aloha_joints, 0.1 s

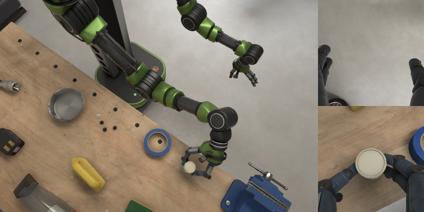R joints 1 48 74 133 85 -10, 712 -400 936, -24 -67 -70, -94 34 0, 32, tips 0 -24 145, 12 25 146, -12 25 147. L joints 0 37 56 0 -105 0, 727 221 641, 48 0 -88, -88 0 -48, 126, tips 0 75 145, 12 -74 147, -12 -74 147. Torso joints 426. Camera 620 -477 1749, -17 24 -96, 81 58 0
[0.000, 0.643, 0.985, 0.000, -1.825, 0.000, 1.00, 0.000, 0.075, 0.145, 0.012, -0.074, 0.147, -0.012, -0.074, 0.147, 0.009, 0.842, 1.288, 2.327, 1.491, -0.179, 0.25, 0.000, -0.024, 0.145, 0.012, 0.025, 0.146, -0.012, 0.025, 0.147, 0.426]

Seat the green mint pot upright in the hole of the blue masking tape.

[0.000, 0.643, 0.986, 0.000, -1.825, 0.000, 1.00, 0.000, 0.075, 0.145, 0.012, -0.074, 0.147, -0.012, -0.074, 0.147, 0.009, 0.859, 1.312, 2.329, 1.518, -0.209, 0.14, 0.000, -0.017, 0.142, 0.012, 0.018, 0.144, -0.012, 0.019, 0.145, 0.426]
